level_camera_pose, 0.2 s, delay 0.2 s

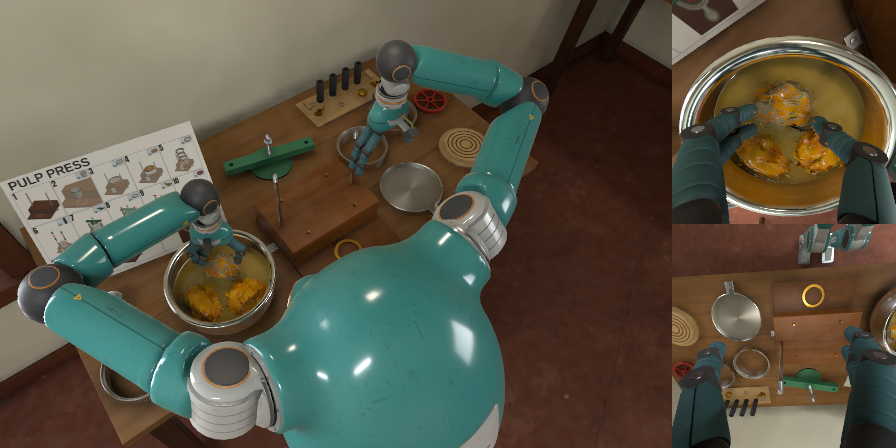R 117 797 729, 0 100 0, -80 0 -60, 126, tips 0 -75 146, 12 74 147, -12 74 147. L -250 998 575, -1 100 0, 100 1 -4, 60, tips 0 39 146, 12 -37 147, -12 -38 146. Base. Camera 1104, 2 83 56, 100 -2 0
R529699432500600500420500440126t500500500i500500500m500500500 L438749394499600500600501496060t500500500i500500500m500500500 B500500500

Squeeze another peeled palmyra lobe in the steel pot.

R529700432500600500420500440126 L437749391499600500599501490062t500501500i500498499m500499500
